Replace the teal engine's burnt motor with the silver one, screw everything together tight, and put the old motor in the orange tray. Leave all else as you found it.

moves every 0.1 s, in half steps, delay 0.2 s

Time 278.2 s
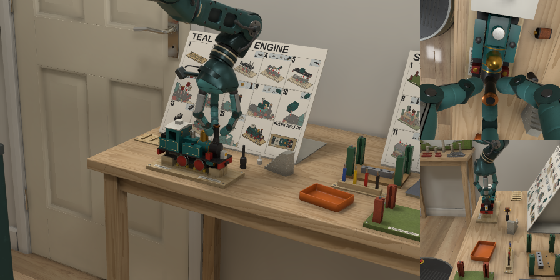C519 R501625633500600501569500572019t500482653i515509652m484509653e470538605

R498500500498396498500
R498502500500398498500
R498502498500398500500
R500500500500398500500
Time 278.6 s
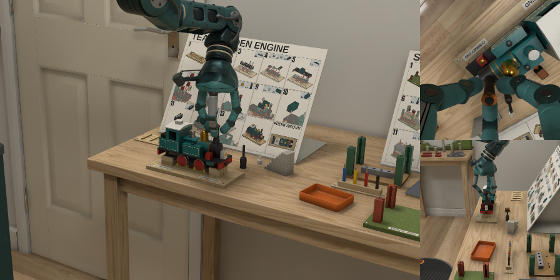C519 R501625633500600500503500600019t500482653i515509652m484509653e460548603

R498500500500396500500
R498500500500396500500
R498502498500398498500
R498500498500398498500
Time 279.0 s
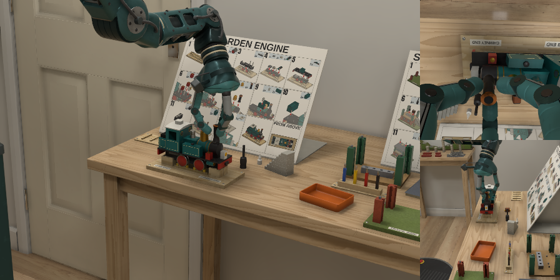C519 R501625633499600500435499576019t500482653i515509652m484509653e450559595

R498500498500398500500
R500500500500398500500
R500502500502398500500
R500502498502396500500
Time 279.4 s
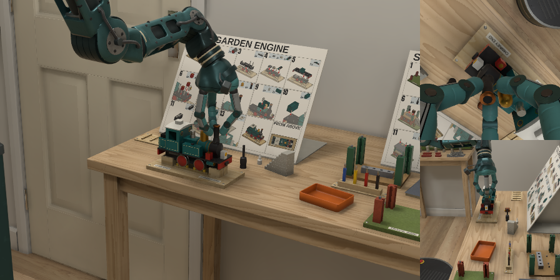C519 R501625633499600499401499514019t500482653i515509652m484509653e442566585

R500500498502398500500
R502498498502424498500
R502500498500462498500
hold
